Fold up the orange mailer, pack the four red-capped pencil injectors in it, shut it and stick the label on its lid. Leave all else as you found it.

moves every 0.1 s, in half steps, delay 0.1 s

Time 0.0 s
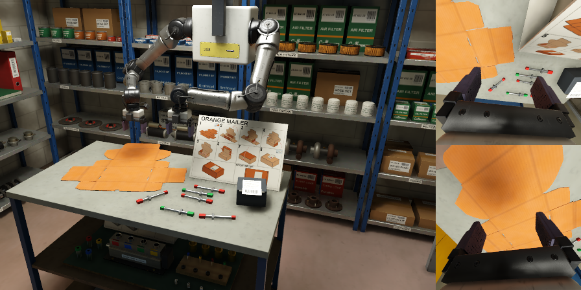C523 R397655655500600500595500469094e382593734 L462639605500600500595500469094e543597612

hold
B500498501
B500492502
B500485505
B500476507
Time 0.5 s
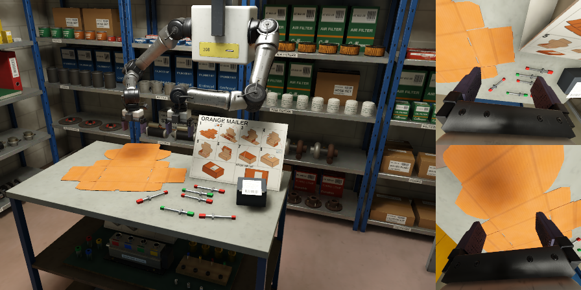C523 R396655655500600500595500469094e381593734 L460639605500600500595500469094e542597613

B500468510
B500461512
B499455514
B498449516
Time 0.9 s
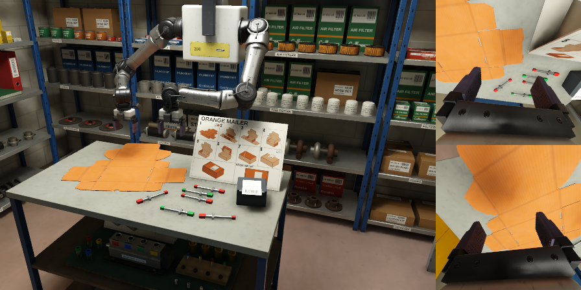C523 R382655656500600500596500473094e363593734 L448639609500600500596500473094e529597620

B498443518
B497439519
B496435520
B495431522
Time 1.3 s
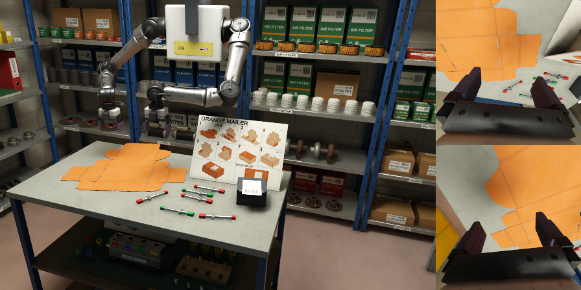C523 R363655658500600500597500477094e345593735 L432639613500600500597500477094e515597627

B493429523
B492428523
B491427522
B489427522
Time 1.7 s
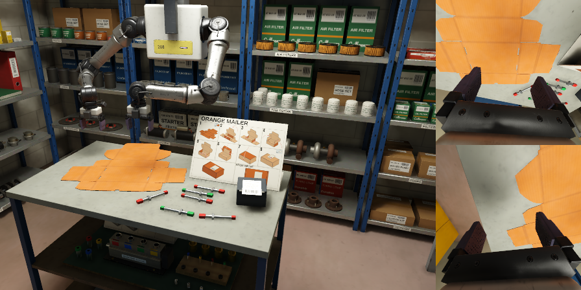C523 R339655660500600500599500484094e316593735 L410639621500600500599500484094e492597639

B488429522
B488432522
B488435521
B487439520
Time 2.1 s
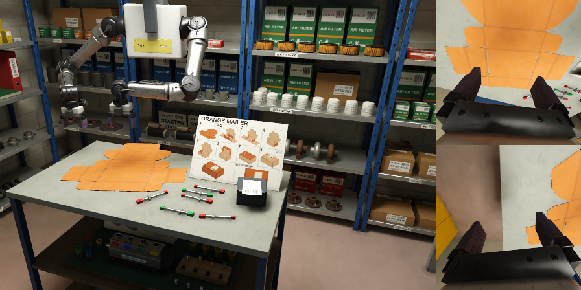C523 R314655663500600500600500490094e286593736 L388639628500600500600500490094e469597652

B487444518
B488449516
B488455514
B489461513
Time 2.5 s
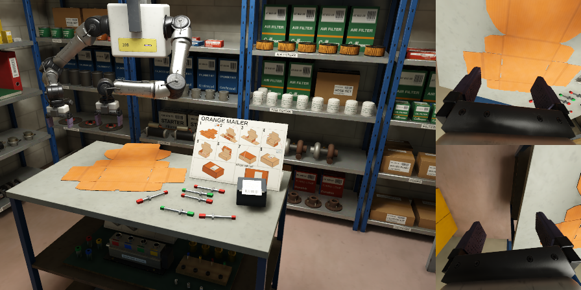C523 R294655665500600500600500496094e258593737 L369639635500600500600500496094e446597664

B491468511
B493476508
B495484505
B498491503
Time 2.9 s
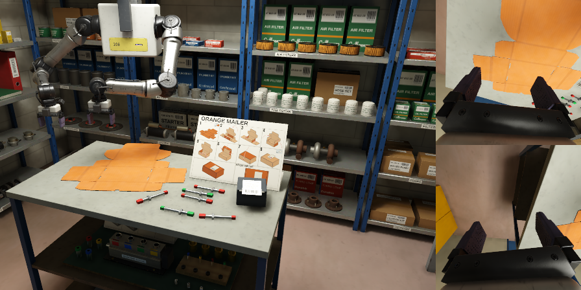C523 R285655666500600500600500499094e249593737 L362639638500600500600500498094e438597669

hold
hold
hold
hold
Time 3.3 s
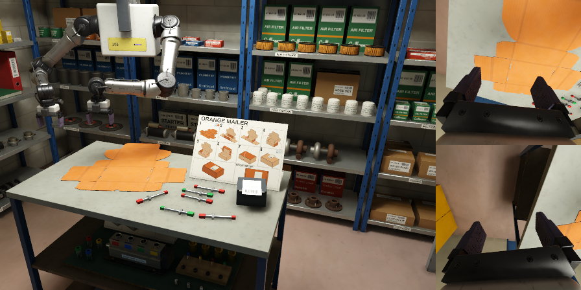C523 R285655666500600500600500499094e247593737 L361639638500600500600500499094e436597670

hold
Re492490494
Re480472480
Re470458470
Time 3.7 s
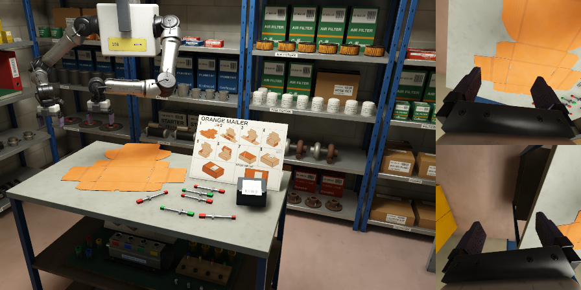C523 R285655666500600500600500499094e246592737 L361639638500600500600500499094e436597670

Re470454466
Re473454466
Re478456466
Re482460467
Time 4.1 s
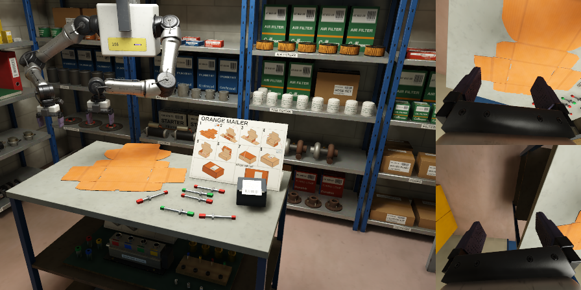C523 R285655666500600500600500499094e240583730 L361639638500600500600500499094e436597670

Re484462468
Re487466471
Re488466472
Re491468471
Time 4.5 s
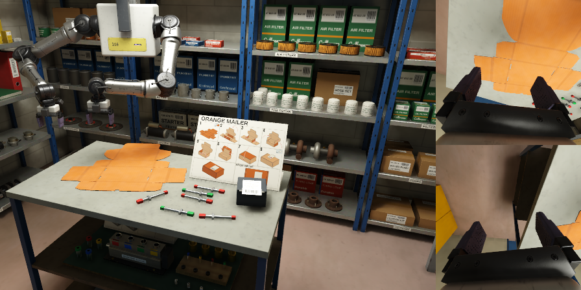C523 R284655666500600500600500499094e237575723 L361639638500600500600500499094e436598670

Re493474475
hold
hold
hold
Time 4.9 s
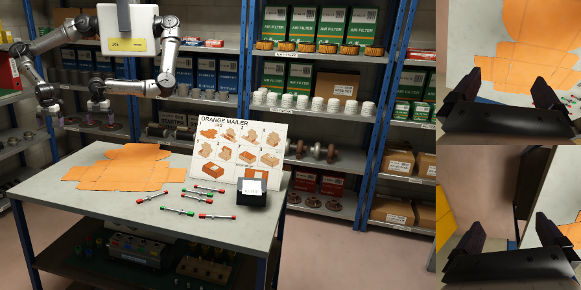C523 R284655666500600500600500499094e235570719 L361639638500600500600500499094e436598670

R537490477500500500460 L545500496500500500460
R570478455500500500460 L589498493500500500460
R594474443500498500460 L618498492500500497460
R589474443500498503500 L612498493
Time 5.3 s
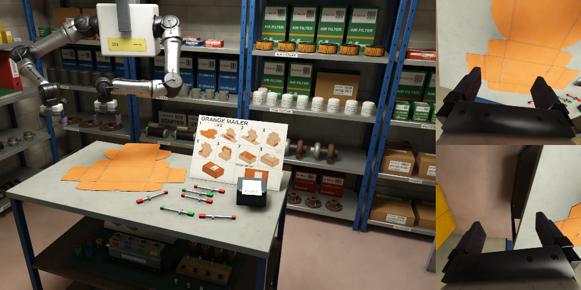C523 R294652660500600500600500499094e238574715 L373639637500600500600500499093e445598670

R582472446 L606500494501500498460
R585472445499500502461 L609500493501498498465e592482520
R586474447 L609498493
R586474447 L608498492
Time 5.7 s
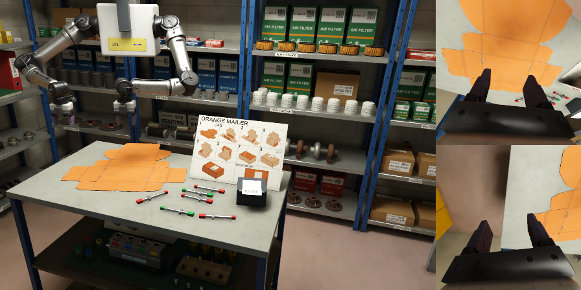C523 R312646649498600500600502500062e249583701 L396639636501600500600499499058e465596675

R586474447502498501500e566518430 L608500492501500498500
R585474445500498503500 L609498493500500497500
R586472444 L610498492
R578476451 L608500495
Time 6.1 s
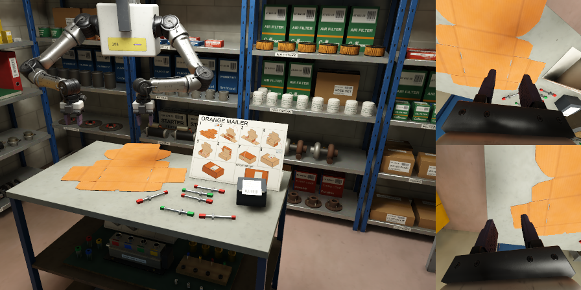C523 R332640636497600500600503500046e268588683 L422638634502600500600498499045e487590683

R550484469 L609500493
L608498492501498498500
L606498494e560460534
L598498495
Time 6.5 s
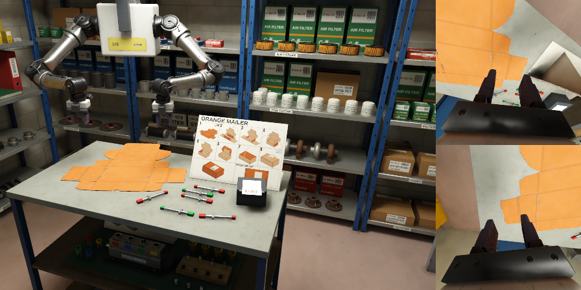C523 R339638632497600500600503500046e274588679 L442638632503600500600497500045e497585689

L565498496498500499500
L524500498
hold
hold
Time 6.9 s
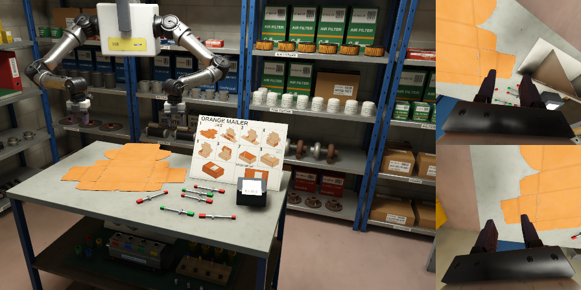C523 R338638632497600500600503500046e273588679 L453638632503600500600497500045e504580693

R503502500 L500500500
R500508500e500506497 L500508500e500506497
R500518500e500516497 L500520500e500518497
R500530500e500530497 L499532502e500532500
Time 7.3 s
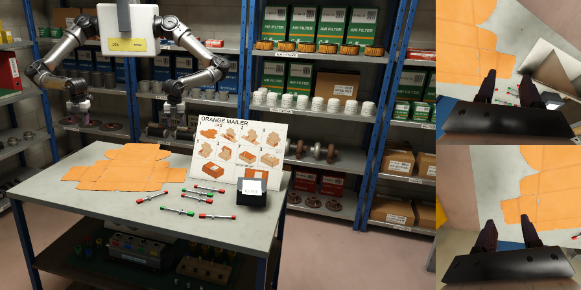C523 R338639632497600500600503500046e273589679 L453639631503600500600497500045e504580693

R500542500e503540500 L499542502e500542500
R500552500e503548502 L500552500e497548500
R500552500e502546501 L500552500e497546500
R500546500e500542500 L500544500e498544499
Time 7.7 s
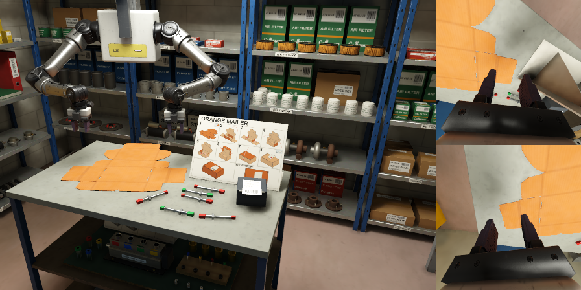C523 R338649632497600500600503500046e274597679 L453649631503600500600497500045e504588693

R500540500e500542500 L500540500e500542500
R500540500e500542500 L500540500e500542500
R500542500e500542500 L500542500e500542500
R500542500e500542500 L500542500e498542499
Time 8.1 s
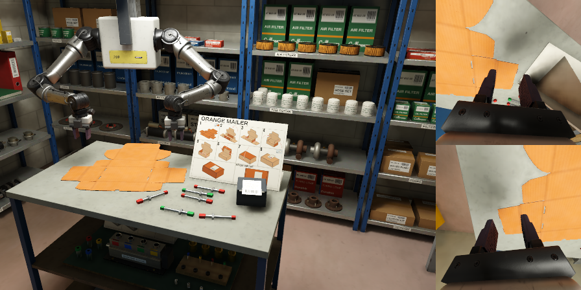C523 R338658632497600500600503500046e274606679 L453658632503600500600497500045e504598693

R500540500e500542500 L498540499e498542499
R500540500e500542500 L500538500e501540498
R500542500e500542500 L500542500e500542500
R500540500e500542500 L500542500e500542500
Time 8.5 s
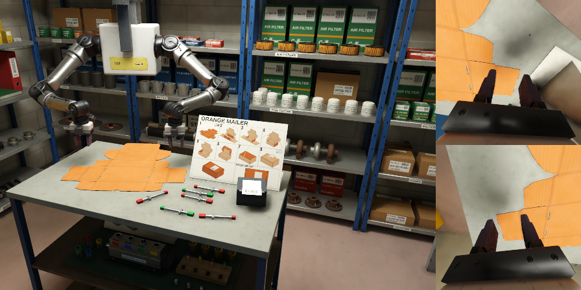C523 R338668632497600500600503500046e274617679 L453668631503600500600497500045e504609693

R500542500e500542500 L500542500e498542499
R500538500e498540499 L500538500e501540498
R502528501e498536496 L500528500e503536500
R500514500e500522497 L500514500e501522498
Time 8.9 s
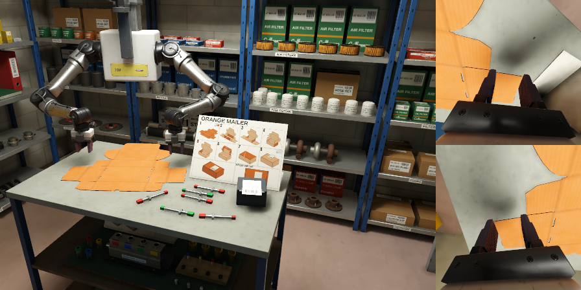C523 R339676632497600500600503500046e273626679 L453676632503600500600497500045e504617693

hold
hold
hold
hold
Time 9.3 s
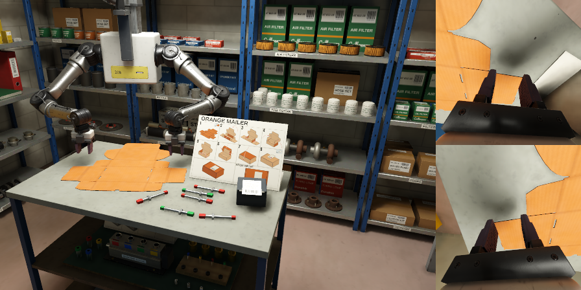C523 R338676631497600500600503500046e273626679 L453676631503600500600497500045e504618693

R502510501 L500510500
R503552500 L497552500
R507590500 L494590501
R506582505502500501500 L493580502
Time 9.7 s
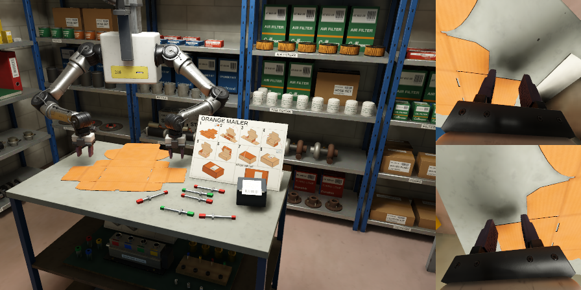C523 R339686631497600500600503500046e276630680 L453686631503600500600497500045e502622693

R506544502 L496544502
R510514497 L494514498500500500500
R511504498 L491504499
R513504499 L486502499
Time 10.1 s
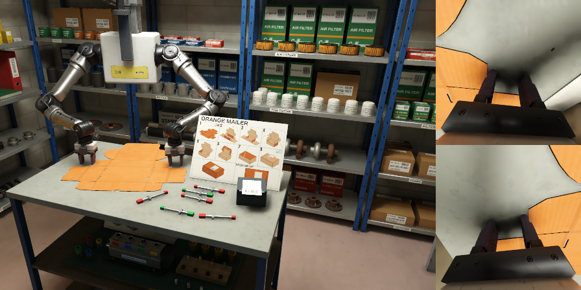C523 R340691632496600500600504500044e278632681 L452691632503600500600497500044e500624694

R514504501 L483502500
R513504499
R512502501
R512496501 L490496500
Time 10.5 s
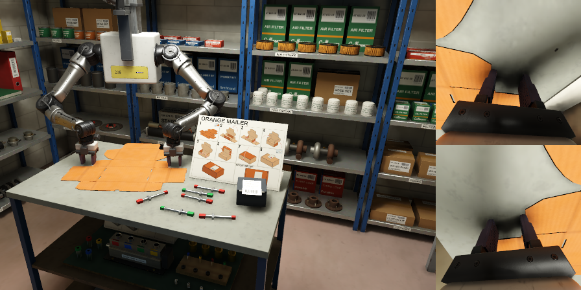C523 R341691632496600500600504500043e279632681 L451691632504600500600496500043e499625693

R513488499 L490486500
R514478501 L488476499
R514472501500500497500 L486472499
R517470500 L481472499500502503500
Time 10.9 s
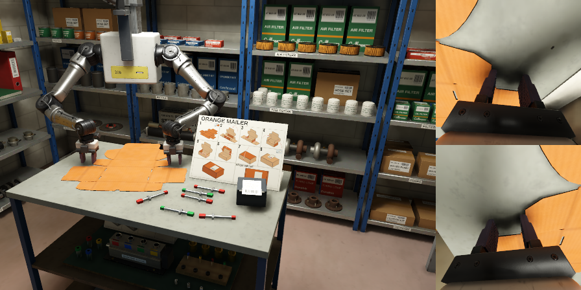C523 R342688632495600500600505500043e279632680 L451688631505600500600495500043e499624693

R522470501 L478472499
R524472501 L474472501
R526474502 L472474502
R529476501 L469478502
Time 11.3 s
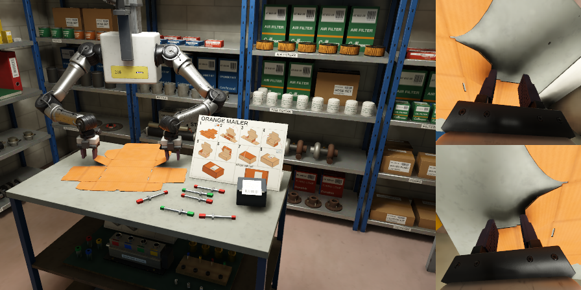C523 R344682631495600500600505500043e279630678 L448682631505600500600495500042e500623692

R526482502 L474484501
R493498502e488494499 L506500502
R459520502 L539520501
R456552503 L540552502
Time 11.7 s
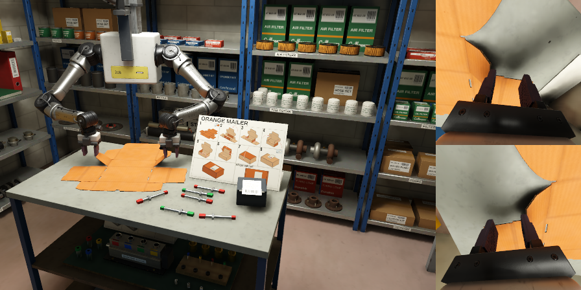C523 R344680631496600500600504500045e280629677 L448680631504600501600496499045e500622691

R479572502 L522570501e494514508
R504554501 L496554502
R517518500 L484516498
R520488497 L480488497
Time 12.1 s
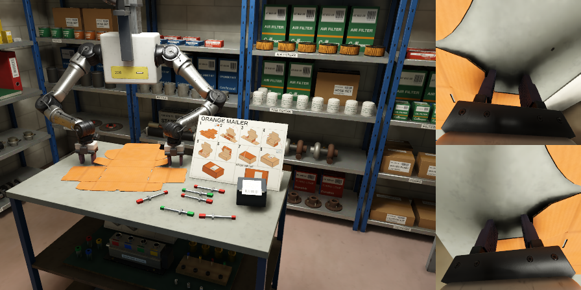C523 R341691632496600500600504500045e278632681 L451691632503600501600497500045e500624693

R520474497 L480474497
R524466501 L474466501
R529462501 L470462500
R536464502 L463464500
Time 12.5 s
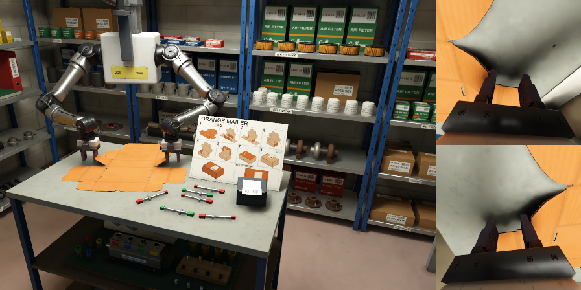C523 R344685631497600500600503500044e279631679 L448685631504600500600496500044e499624692

R542468501 L457468501
R549470501 L449472502
R556476501 L442478502
R562486500 L437488501
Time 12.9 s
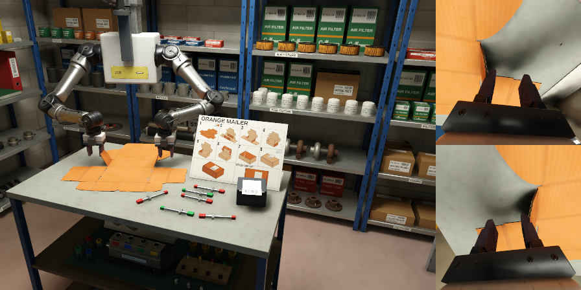C523 R354678632497600500600503500045e285631675 L439678631503600500600497500045e497624688

R564500500 L436500500
R564516500e555504486 L436516500
R559530501 L440530501
R544542500 L453542500
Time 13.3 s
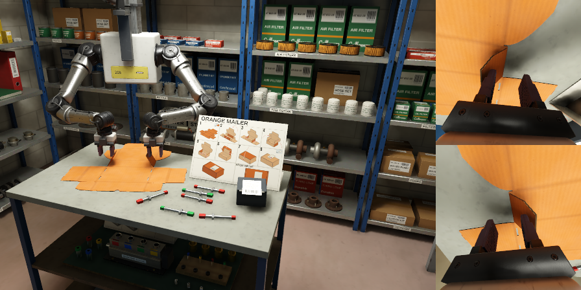C523 R367680631496600500600504500045e296632672 L425680631504600500600496500045e488628683

R533548502 L467548501
R518536503 L484536501
R506512502 L494514501
R493478500 L507478500
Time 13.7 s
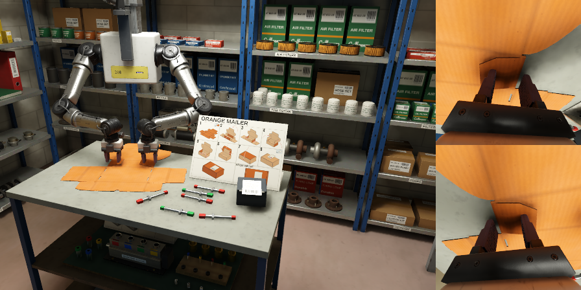C523 R373687632496600500600504500045e304635672 L419687632504600500600496500045e481632682

R484446498 L516446499
R475426497 L526424499e533466492
R466422502 L520422500e530466490
R439442520500498500500 L474448498e491488479
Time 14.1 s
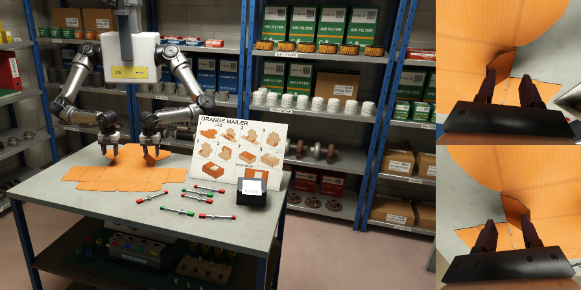C523 R369676632497600500600503500045e300632671 L423676632504600500600496500045e485629682

R413466538500496500500 L417482501e443512466
R395478549502494501500 L382500503500500503500
R397480549502494501500 L381500500
R403480548502494501500e401474544 L391496497
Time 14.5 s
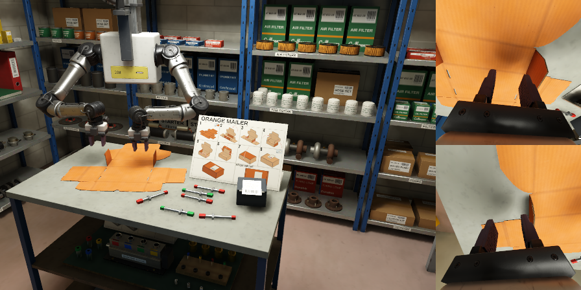C523 R351668640497600500600503503046e283629675 L406671632502600500600498500045e477629676

R403480548500494500500 L391496500499500502500
R400480548500494500500 L386498501500500503500
R400480548502494501500 L387498502500500503500
R400478548502494501500 L388498500
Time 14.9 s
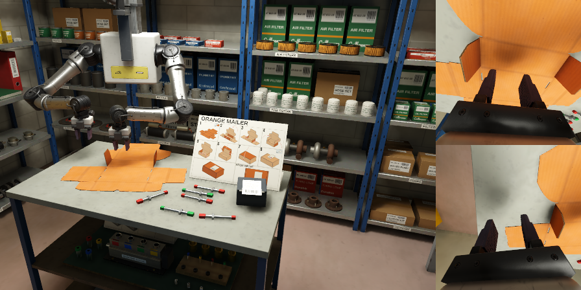C523 R330663650497600499600503507046e262623686 L382671632501600501600499500045e457632669

R408480544500496500500 L396498500499500502500e409494483
R442488529500498500500 L434498502
L480498500
hold
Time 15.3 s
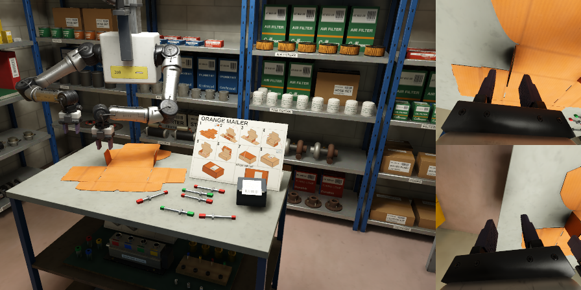C523 R314660658496600499599504510046e246614699 L364670632501600500600499500045e439632666

hold
L497500500
R497500500
hold
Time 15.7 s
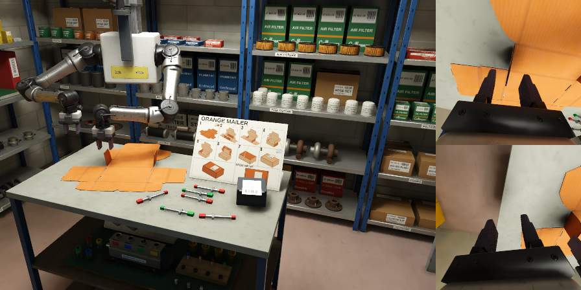C523 R315660657496600500599504510046e246614699 L365670632500600500600500500045e439632666

R498502499 L500502500
hold
R497500500
hold
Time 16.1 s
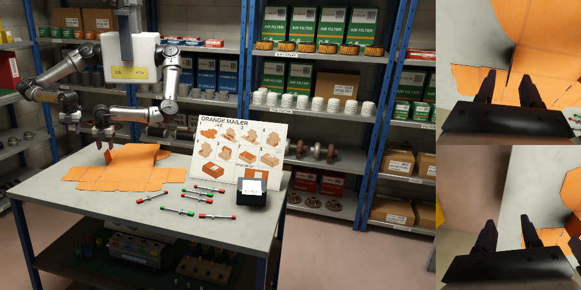C523 R315660657496600500599504510046e246614699 L365670632500600500600500500045e439632666

hold
L504528498500500500493
L507556498
L510558500
L510540500
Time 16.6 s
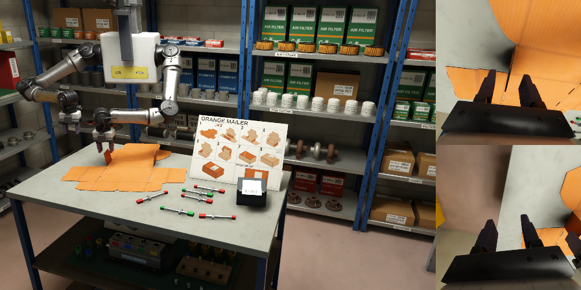C523 R315660657496600500599504510046e246614699 L366676631501600500600499500045e439633667

L506520499
L503508500500500500493
hold
L500500500500500500493
